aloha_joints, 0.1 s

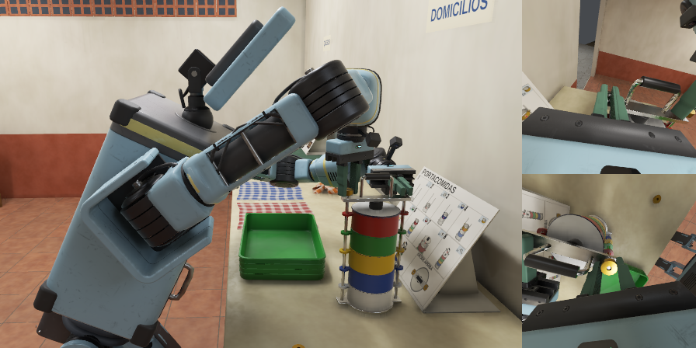R joints 152 13 -107 91 125 -83 131, 457 -15 299, 0 0 -100, -86 -51 0, 27. L joints 95 26 -59 77 137 -51 -66, 595 -16 296, 0 -100 -8, -100 0 0, 7. Torso joints 411. Base. Camera 189 -928 580, 7 97 -25, 100 -7 0
[1.659, 0.454, -1.034, 1.346, 2.386, -0.890, -1.153, 0.07, 2.650, 0.222, -1.861, 1.597, 2.178, -1.448, 2.284, 0.24, 0.411, 0.000, 0.000, 0.000]

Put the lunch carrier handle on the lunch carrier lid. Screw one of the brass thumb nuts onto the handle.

[1.659, 0.453, -1.034, 1.344, 2.385, -0.889, -1.153, 0.04, 2.645, 0.223, -1.863, 1.601, 2.175, -1.443, 2.286, 0.16, 0.411, 0.000, 0.000, 0.000]
